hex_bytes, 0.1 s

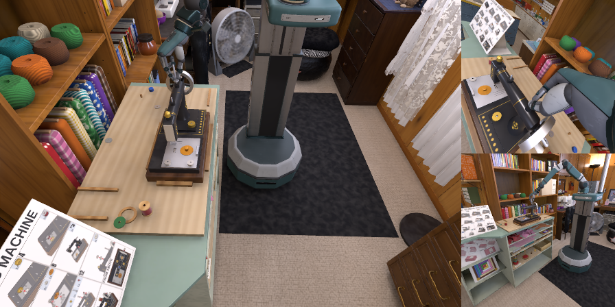R -177 474 761, 9 97 -22, -89 -2 -45, 0, tips 16 39 124, 16 55 125, 7 45 62. Base. Camera 1606, 2 75 66, 100 -2 0

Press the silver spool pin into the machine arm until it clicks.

7FA802815800800800FFF800800800800800800800800800800800800
